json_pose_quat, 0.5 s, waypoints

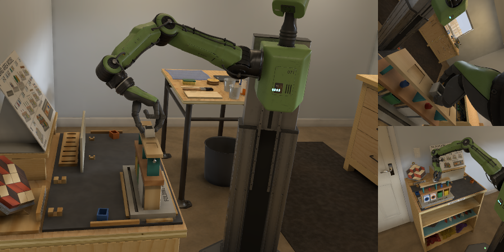R 464 -447 239, 35 22 -91, -33 94 10, 27, tips 16 26 124, 22 67 125, 3 67 125, -10 40 67. Base. Camera 1672 -251 701, -94 -6 -34, -9 99 8
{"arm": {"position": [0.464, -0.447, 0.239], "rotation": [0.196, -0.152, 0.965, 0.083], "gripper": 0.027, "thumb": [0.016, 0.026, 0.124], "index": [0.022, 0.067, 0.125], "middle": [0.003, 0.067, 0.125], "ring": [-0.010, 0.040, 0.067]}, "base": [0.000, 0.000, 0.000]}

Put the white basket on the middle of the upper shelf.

{"arm": {"position": [0.462, -0.451, 0.236], "rotation": [0.195, -0.152, 0.966, 0.080], "gripper": 0.012, "thumb": [0.017, 0.031, 0.123], "index": [0.022, 0.064, 0.125], "middle": [0.004, 0.065, 0.125]}}
